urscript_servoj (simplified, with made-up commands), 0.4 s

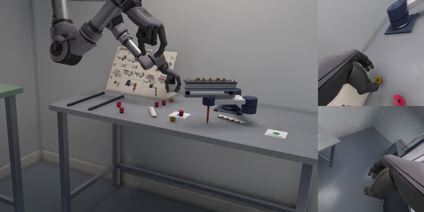R joints 13 16 128 15 -102 11, 480 -320 408, 1 0 -100, 100 -1 1, 32, tips 15 23 124, 23 71 125, 5 71 125, -11 40 66, -27 37 59. L joints -42 29 92 -23 -41 97, 181 520 75, 0 -1 -100, -53 -85 0, 42, tips 15 -18 124, 23 -75 125, 5 -75 125, -11 -40 66, -27 -37 60. Torso joints 634. Base. Camera 1003 -1310 564, -42 86 -28, 89 45 3
right: servoj([0.2330, 0.2868, 2.2263, 0.2667, -1.7848, 0.1854])
right: rq_move(169)
right: set_thumb([0.015, 0.023, 0.124])
right: set_index([0.023, 0.071, 0.125])
right: set_middle([0.005, 0.071, 0.125])
right: set_ring([-0.011, 0.040, 0.066])
right: set_little([-0.027, 0.037, 0.059])
left: servoj([-0.7310, 0.5116, 1.6050, -0.3954, -0.7218, 1.6881])
left: rq_move(143)
left: set_thumb([0.015, -0.018, 0.124])
left: set_index([0.023, -0.075, 0.125])
left: set_middle([0.005, -0.075, 0.125])
left: set_ring([-0.011, -0.040, 0.066])
left: set_little([-0.027, -0.037, 0.060])
set_torso([0.634])
set_base([0.000, 0.000, 0.0000])

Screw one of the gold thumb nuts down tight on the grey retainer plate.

right: set_index([0.023, 0.070, 0.125])
right: set_ring([-0.012, 0.040, 0.065])
right: set_little([-0.027, 0.038, 0.059])
left: servoj([-0.6979, 0.4806, 1.5323, -0.4397, -0.7018, 1.7234])
left: rq_move(142)
left: set_thumb([0.015, -0.018, 0.125])
left: set_index([0.023, -0.075, 0.126])
left: set_ring([-0.011, -0.039, 0.066])
set_base([0.000, 0.000, 0.0001])
